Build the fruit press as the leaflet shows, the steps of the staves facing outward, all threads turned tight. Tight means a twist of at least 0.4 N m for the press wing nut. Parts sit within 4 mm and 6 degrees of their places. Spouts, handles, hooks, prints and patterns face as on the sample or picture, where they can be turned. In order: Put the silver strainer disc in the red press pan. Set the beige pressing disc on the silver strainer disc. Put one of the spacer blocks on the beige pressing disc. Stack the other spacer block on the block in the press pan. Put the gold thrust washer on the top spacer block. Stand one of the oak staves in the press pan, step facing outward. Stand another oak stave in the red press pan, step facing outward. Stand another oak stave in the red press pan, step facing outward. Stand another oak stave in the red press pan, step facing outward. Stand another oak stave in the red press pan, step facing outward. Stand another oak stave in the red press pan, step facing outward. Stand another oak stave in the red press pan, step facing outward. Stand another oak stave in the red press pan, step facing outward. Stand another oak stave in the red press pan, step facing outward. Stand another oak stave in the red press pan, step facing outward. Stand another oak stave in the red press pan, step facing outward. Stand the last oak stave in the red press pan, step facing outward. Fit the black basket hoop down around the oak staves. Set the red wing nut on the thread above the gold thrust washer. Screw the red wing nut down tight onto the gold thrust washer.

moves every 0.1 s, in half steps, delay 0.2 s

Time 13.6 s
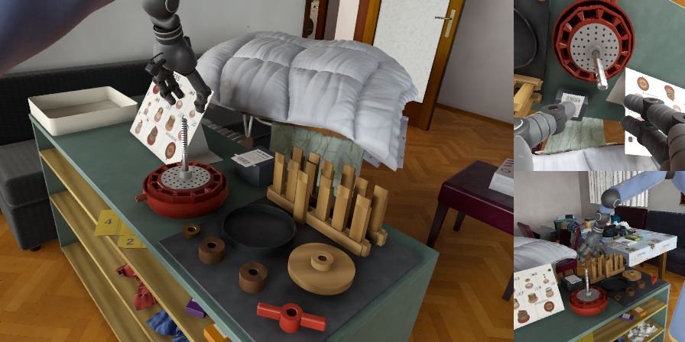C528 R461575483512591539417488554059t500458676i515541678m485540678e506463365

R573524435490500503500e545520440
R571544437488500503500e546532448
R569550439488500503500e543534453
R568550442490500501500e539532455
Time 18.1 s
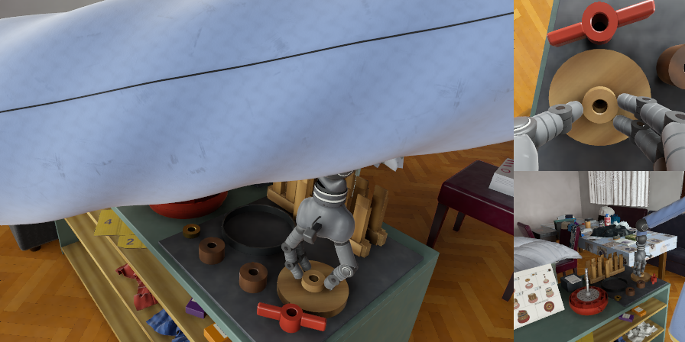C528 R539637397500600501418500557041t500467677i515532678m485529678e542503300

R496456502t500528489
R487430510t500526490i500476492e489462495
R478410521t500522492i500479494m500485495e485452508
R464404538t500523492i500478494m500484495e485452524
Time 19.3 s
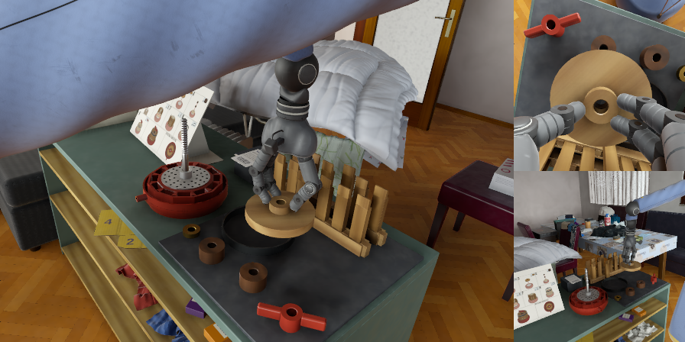C528 R518604420501600501418500557035t500471676i515531678m485526677e534483318

R430452577i500482495m500488497e472478574
R429452577e468478574
R430452575t500519494e466478572
R430452575e462480573
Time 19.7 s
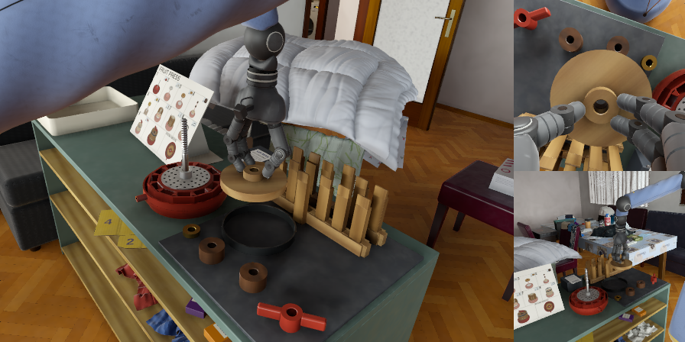C528 R504594436501600500418500557036t500470676i515531678m485526677e528477335

R429452577e448462573
R429452577e436448572
R430450577e438456570
R432454572t500518494i500484495m500490497e447476567
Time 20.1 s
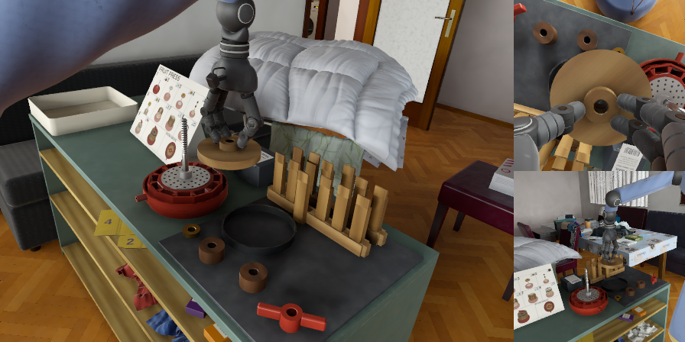C528 R489585452500600500418500557036t500470676i515531678m485526677e518470351

R432454574t500517494e449486566
R430454577e446486569
R429456577e442488569
R432476570e448500569
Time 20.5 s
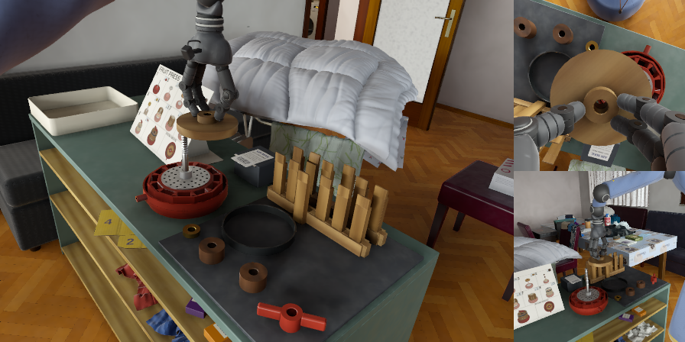C528 R475575468500600500418500557036t500470676i515532678m485526677e505462366

R439498564e455512564
R461520541e477520545
R482528518e499524524
R495518505e507518509
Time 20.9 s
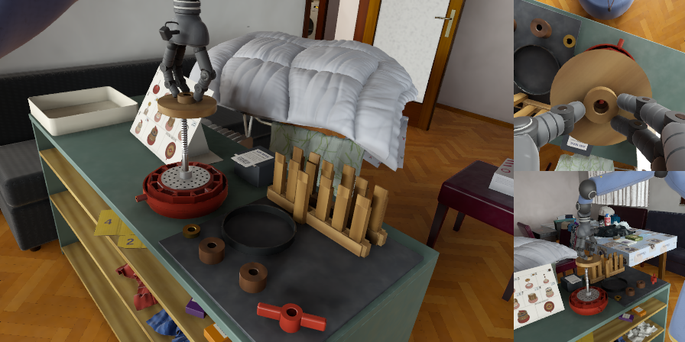C528 R461570483500600500418500557036t500470676i515531678m485526677e493461380

R498506498e504508504
hold
hold
R498502500
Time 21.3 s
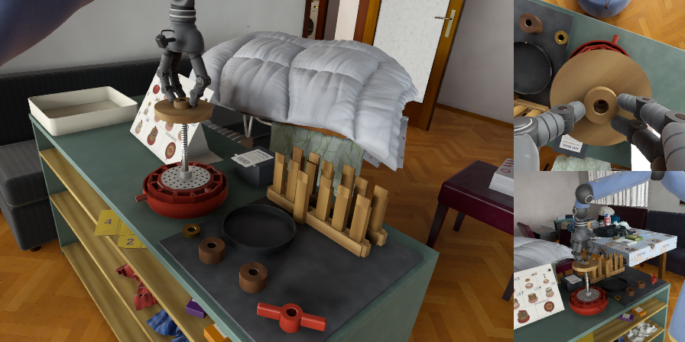C528 R459575486500600501418500557036t500470676i515531678m485526677e492464383

R498510498500500498500
R498518498
R498522500
R498526500
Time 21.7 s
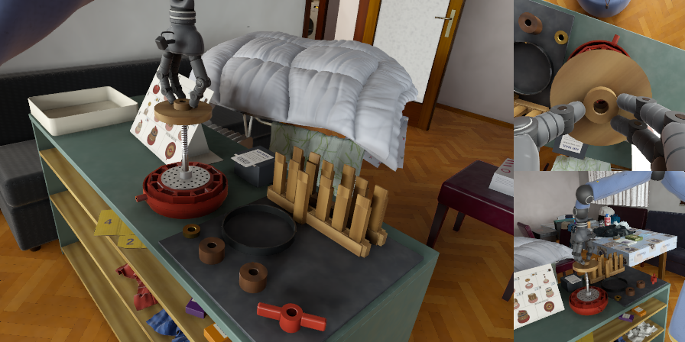C528 R459576486500600501418500557036t500470676i515531678m485526677e493464384

R496532500
R496548500
R496566498e511540521
R498582498e513548525
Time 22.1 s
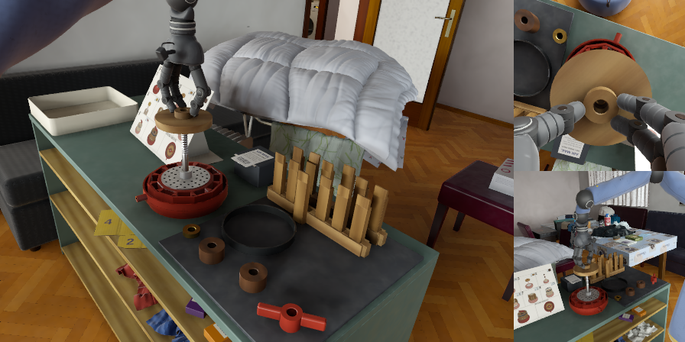C528 R459583486501600501418500557036t500470676i515531678m485526677e494468385

R498594498e515560528
R496594500500500500500e515562528
R496586500t500513496i500487497m500492498e513558525
R496564498t500505499i500496499m500497499e510544517
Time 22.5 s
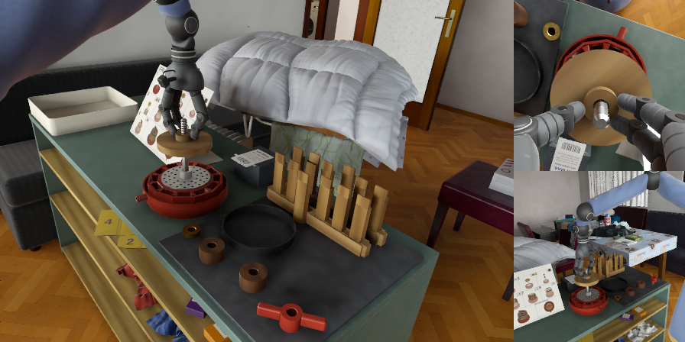C528 R459600486501600500418501557036t500470676i515531678m485526677e497478390

R496540498t500499500i500501500m500501500
R498516498t500498500i500502500m500502500
Rt500497500i500503500m500503500
Rt500496500i500504500m500504500
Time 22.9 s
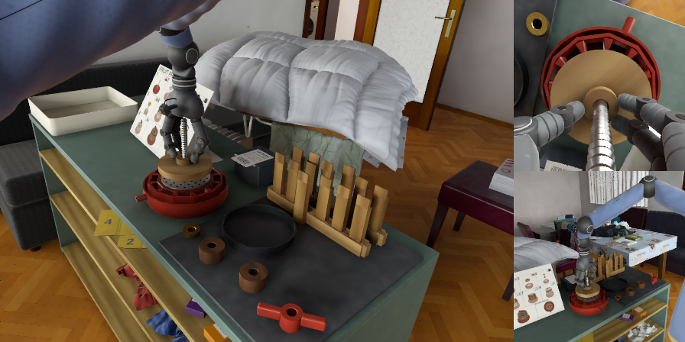C528 R459615486501600500418501557038t500469676i515532678m485527678e499487394

Rt500490500i500509500m500513500
Ri500506500
hold
R498488500m500503500
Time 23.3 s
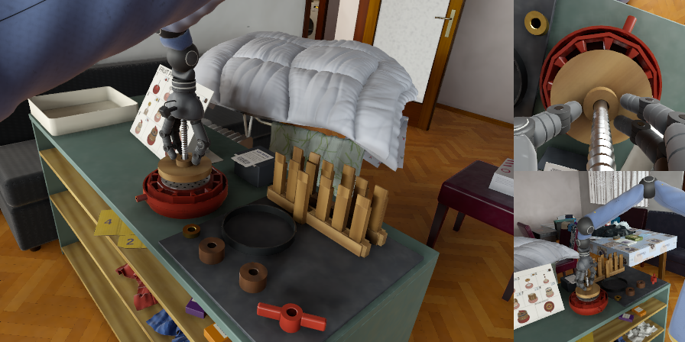C528 R459616485501600500418501557048t500464676i515537678m485532678e499487394

R498470500
R498444500
R498416500e488454483
R498396500e481440478
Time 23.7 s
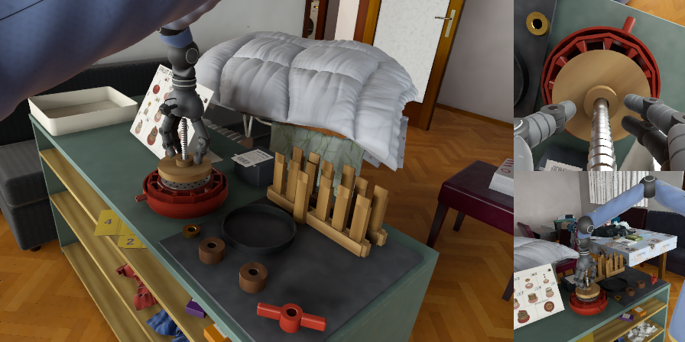C528 R459613486501600500418500557060t500458676i515541678m485541678e499486393

R496388500e479438476
R501390492t500494501i500506500m500506501e485442472
R509398473e497446458
R518430448t500495500m500505500e520460443
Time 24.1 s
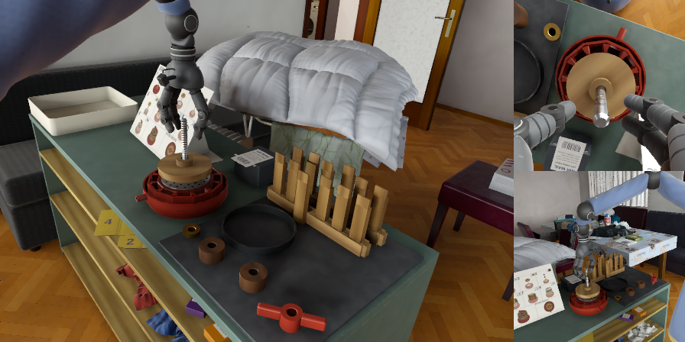C528 R459593485501600501418500557060t500458676i515541678m485541678e496473388

R527478420e544484432
R531524406e560508430
R533548405e563522432
R530556410e559528437
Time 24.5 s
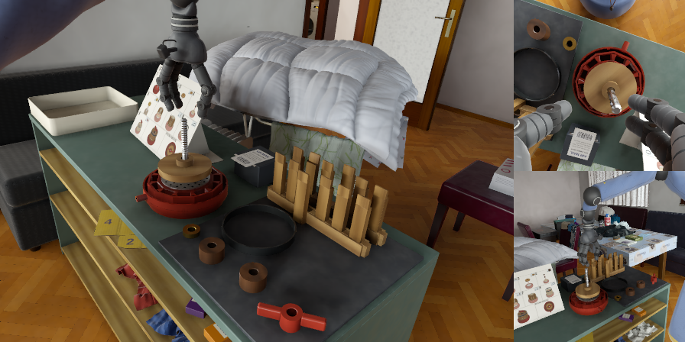C528 R463579475501600501418500557071t500452677i515546678m485546678e500464375

R528558410e557532439
R528560410e557532437
R530560410e553534437
R528560412e551536438
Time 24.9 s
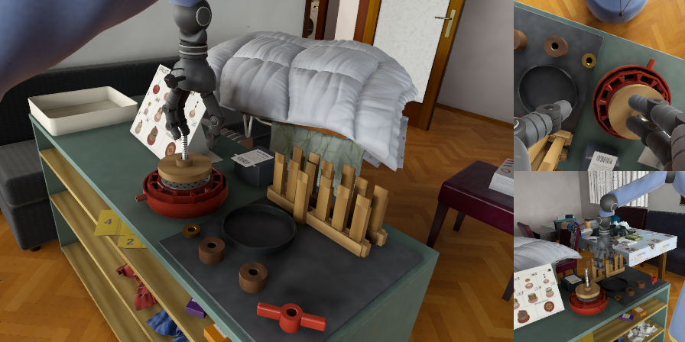C528 R470591455501600501418500557072t500452676i515546678m485546678e513469361

R528562412500500500500e549540436
R526566416e545542438
R525574423e542548447
R521582435e540556461
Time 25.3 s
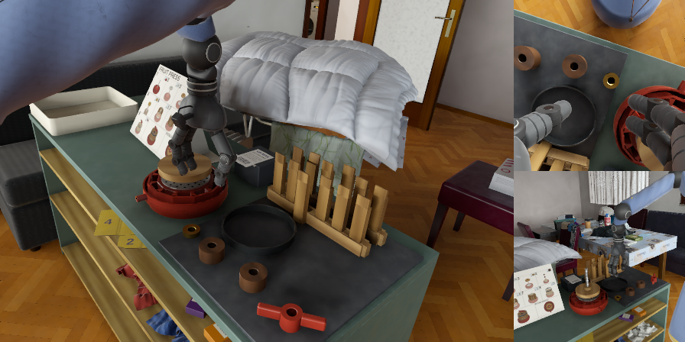C528 R477604436501600501418500557072t500452676i515546678m485546678e524476347

R516588450e534560480
R508582467e527556493
R502560486500500500500e518544500
R499536494
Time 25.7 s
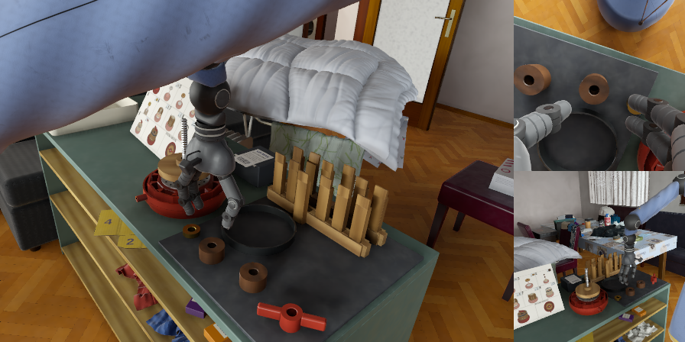C528 R482622422501600501418500557072t500452676i515546678m485546678e532487339

R498514498
hold
R498496500
hold
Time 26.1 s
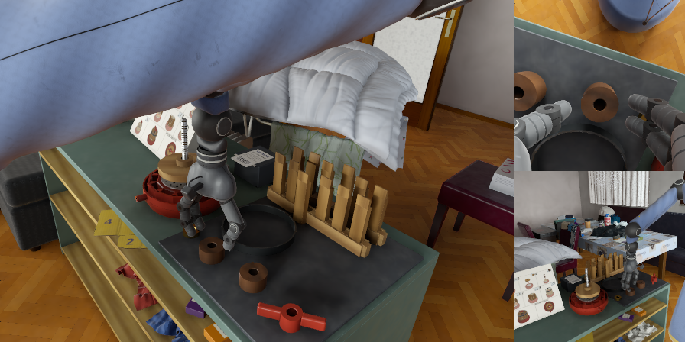C528 R483632419500600501418500557072t500452676i515546678m485546678e534494340

R498506500
R500522502
R500534502t500505500i500495500m500495500
R498538500
R496528500t500512500i500488500m500488500
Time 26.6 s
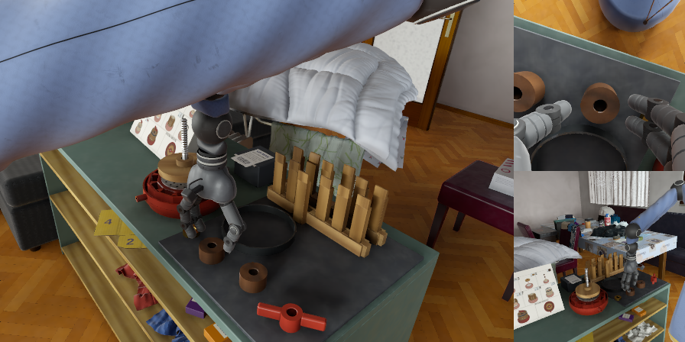C528 R483634420501600501418500557072t500452676i515546678m485546678e534495340

R496514500t500503500i500498500m500498500
Rt500512497i500490498m500490498e500500500
Rt500505500i500495500m500495500
Rt500510499i500492499m500492499
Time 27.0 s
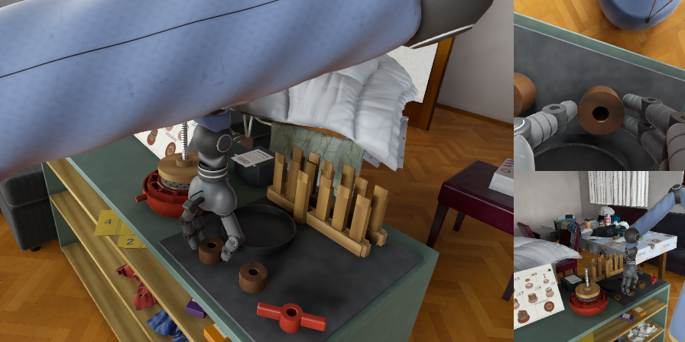C528 R483640420501600501418500557055t500461677i515538678m485538678e535500342

Rt500520495i500485497m500484497
Rt500529490i500478494m500477494
R498490500t500524492i500482495m500480495
R496470500t500523493i500481495
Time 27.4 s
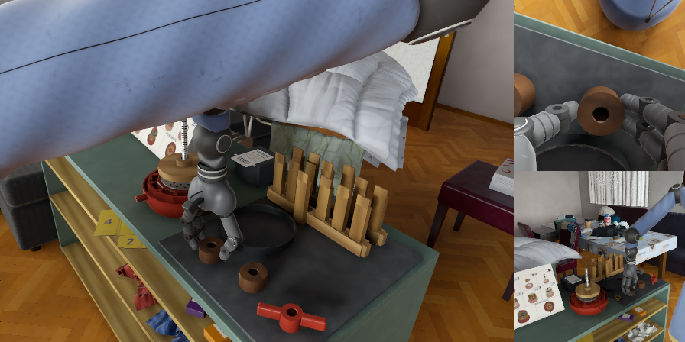C528 R483640420501600501418500557049t500464676i515535678m485536678e535499342

R495446507t500521494i500483496m500481496
R490422521t500519495i500484496m500482496e485452494
R484410538m500483496e477444509
R475410559498500500500t500518495i500485496m500484496e471446528
